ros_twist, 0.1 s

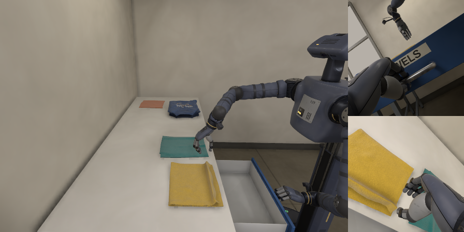R 610 -5 920, -21 1 -98, 98 -3 -21, 40, tips 15 19 124, 21 74 125, 4 74 125, -12 74 122, -27 77 109. L 237 91 685, 77 -17 -62, -62 5 -79, 0, tips 16 -43 122, 22 -53 124, 4 -47 122, -12 -48 120, -28 -57 109. Base. Camera 777 900 1487, 0 -93 -38, -100 0 0

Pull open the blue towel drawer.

right_twist: {linear: {x: 0.000, y: 0.000, z: 0.000}, angular: {x: 0.00, y: 0.00, z: 0.00}}
right_gripper: {position: 0.040}
right_thumb: {thumb_x: 0.000, thumb_y: 0.000, thumb_z: 0.000}
right_index: {index_x: 0.000, index_y: 0.000, index_z: 0.000}
right_middle: {middle_x: 0.000, middle_y: 0.000, middle_z: 0.000}
right_ring: {ring_x: 0.000, ring_y: 0.000, ring_z: 0.000}
right_little: {little_x: 0.000, little_y: 0.000, little_z: 0.000}
left_twist: {linear: {x: -0.028, y: 0.000, z: 0.000}, angular: {x: 0.00, y: 0.00, z: 0.00}}
left_gripper: {position: 0.000}
left_thumb: {thumb_x: 0.000, thumb_y: 0.000, thumb_z: 0.000}
left_index: {index_x: 0.000, index_y: 0.000, index_z: 0.000}
left_middle: {middle_x: 0.000, middle_y: 0.000, middle_z: 0.000}
left_ring: {ring_x: 0.000, ring_y: 0.000, ring_z: 0.000}
left_little: {little_x: 0.000, little_y: 0.000, little_z: 0.000}
cmd_vel: {linear: {x: 0.000, y: 0.000}, angular: {z: 0.00}}
